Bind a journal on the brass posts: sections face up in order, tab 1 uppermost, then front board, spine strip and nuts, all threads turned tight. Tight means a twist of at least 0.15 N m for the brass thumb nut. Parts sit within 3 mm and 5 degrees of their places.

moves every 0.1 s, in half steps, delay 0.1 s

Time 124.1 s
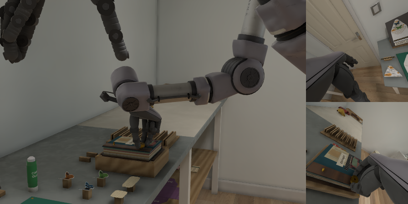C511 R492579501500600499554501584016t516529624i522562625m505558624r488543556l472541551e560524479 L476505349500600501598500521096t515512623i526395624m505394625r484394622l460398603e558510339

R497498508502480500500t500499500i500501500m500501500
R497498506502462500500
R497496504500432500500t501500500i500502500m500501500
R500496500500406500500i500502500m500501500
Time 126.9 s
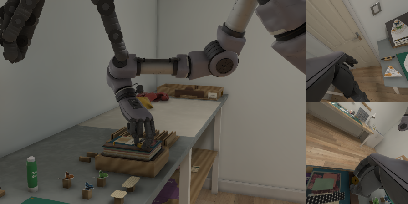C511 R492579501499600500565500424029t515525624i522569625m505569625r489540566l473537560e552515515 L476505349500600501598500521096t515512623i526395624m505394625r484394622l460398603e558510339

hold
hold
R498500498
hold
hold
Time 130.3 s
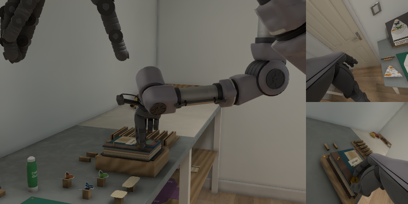C511 R492579501499600499500501600016t514528625i522561625m505558625r488543556l472540551e576525480 L476505349500600500598500521096t515512623i526395624m505394625r484394622l460398603e558510339

R500498500500584498500
R500498500500560498500
R500498500500530498500
R498498502500510498500
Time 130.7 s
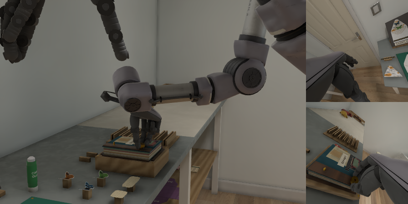C511 R492579501499600500552501585016t515528625i522561625m505558625r488543556l472540551e561525479 L476505349500600501598500521096t515512623i526395624m505394625r484394622l460398603e558510339

Rt503513497i499492498m500495498
Rt503511497i499494498m500496498
Rt502509498i500495499m500497499
R500498502500498500500t501503499i500498499m500499499
R500498502500492500500t499500500i500500499m500501500
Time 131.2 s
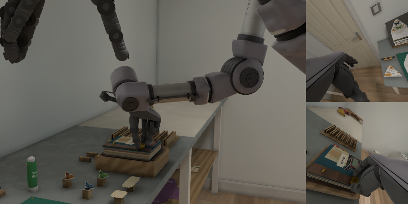C511 R492579501500600500554501584017t515528625i522561626m505558625r488543556l472540551e559524479 L476505349500600501598500521096t515512623i526395624m505394625r484394622l460398603e558510339

R500498502500480500500t500499500i500501500
R498498500500462500500i500501500m500501500
R498498500500432500500t500499500i500501500m500501500
R498498500502406500500t500498500i500503500m500503500
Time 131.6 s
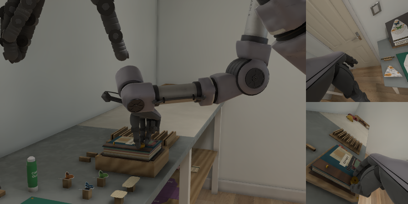C511 R492579501500600499534501594020t514526625i522563626m505560626r488543556l472540551e563525479 L476504349500600501598500521096t515512623i526395624m505394625r484394622l460398603e558510339

R498498500502394502500t500496500i501506500m500508500r500499503l500499502
R498498500500390502500m500510499r500499505l500499504
R500498500500392500500t501499500i500503500m500506500r500499505l500499505
R500498498500390500500t501501500m500502500r500499506l500499505
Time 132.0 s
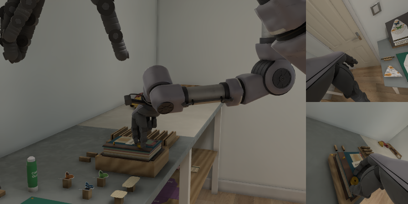C511 R491578501500600500467500595029t514523625i522568625m505567625r488542558l472539552e581525481 L476504349500600501598500521096t515512623i526395624m505394625r484394622l460398603e558510339

R498500498500390502500t500502500m500499500r500499505l500499504
R500500500500390502500r500499504l500499504
R500500500498390502500
R500500498498390500500r500499501
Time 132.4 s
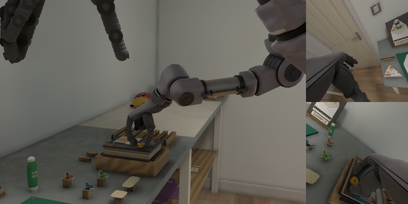C511 R491578501500600501409500541029t515524625i522569625m505569625r489541565l473538558e594521497 L476505349500600501598500521096t515512623i526395624m505394625r484394622l460398603e558510339

R500500498498390500500
R500500498498390500500
R500500500498390500500
R500500498496390497500
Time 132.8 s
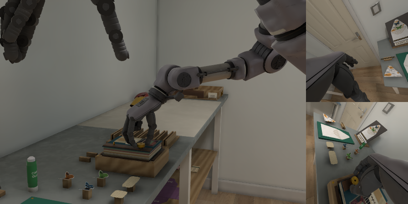C511 R491578501499600502411500453029t515525625i522569625m505569625r489540566l473538559e592512522 L476505349500600501598500521096t515512623i526395624m505394625r484394622l460398603e558510339

R500498498496390497500
R500496498498388498500
R502498498498386498500
R502500498499388496500
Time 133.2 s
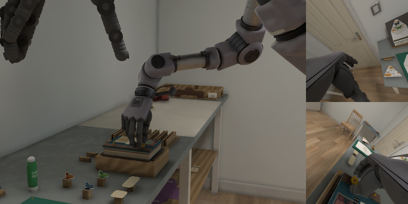C511 R491578500498600502473501404029t515525625i522569625m505569625r489540566l473538560e575507533 L476505349500600501598500521096t515512623i526395624m505394625r484394622l460398603e558510339

R502500500499392496500
R502500500499392496500
R502500498499414496500
R502498498501440496500
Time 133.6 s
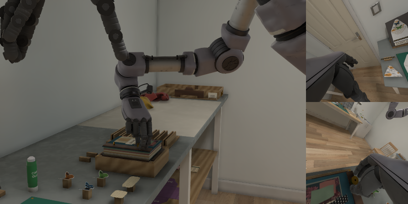C511 R492579500498600500549501413029t515525625i522569625m505569625r489540566l473538560e557513522 L476505349500600500598500521096t515512623i526395624m505394625r484394622l460398603e558510339

R502498500501468496500
hold
hold
R500502500502502500500t500503500i500498500m500499500
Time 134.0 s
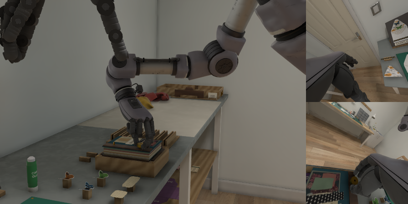C511 R492579500500600499565500424029t515525625i522569625m505569625r489540566l473538560e551515514 L476505349500600501598500521096t515512623i526395624m505394625r484394622l460398603e558510339

R500504500t500507500i499494500m500495500
R502502500500502500500
R500500500500504500500t500501499i499494500m500495500
R500500498500506500500i499494500m500495500
